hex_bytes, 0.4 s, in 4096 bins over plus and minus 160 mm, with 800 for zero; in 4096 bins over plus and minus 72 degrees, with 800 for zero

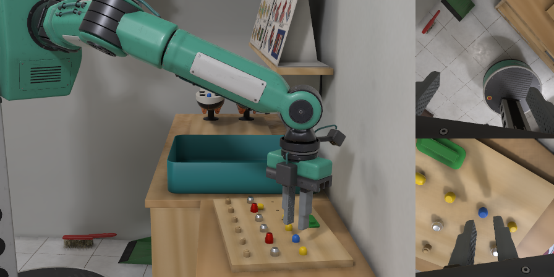R 160 372 871, 0 100 0, 69 0 -73, 23. L -297 -7 2096, 0 100 0, 55 0 -84, 110. Base. Camera 431, 0 24 97, 100 0 0

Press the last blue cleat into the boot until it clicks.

8017FC816800800800CB77FD7FC800800800800000800800800
